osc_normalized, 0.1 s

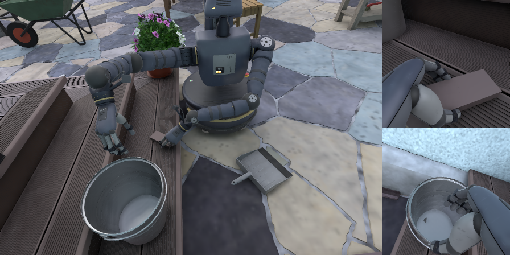R 693 -426 554, 6 30 -95, 99 -17 0, 68, tips 15 5 125, 21 88 126, 4 88 125, -12 88 121, -27 90 109. L 396 -372 198, -31 -49 -81, -79 61 -6, 54, tips 15 -12 124, 23 -81 125, 6 -80 125, -10 -43 56, -22 -41 51. Camera 1134 -191 1044, -69 -3 -72, 5 99 -9

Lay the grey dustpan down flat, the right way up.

[0.000, 0.000, 0.000, 0.000, 0.000, 0.000, -0.42, 0.000, 0.000, 0.000, 0.000, 0.000, 0.000, 0.000, 0.000, 0.000, 0.000, 0.000, 0.000, 0.000, 0.000, 0.000, 0.000, 0.000, 0.000, 0.000, 0.000, 0.000, 0.18, 0.000, 0.000, 0.000, 0.000, 0.000, 0.000, 0.000, 0.000, 0.000, 0.000, 0.000, 0.000, 0.000, 0.000, 0.000]
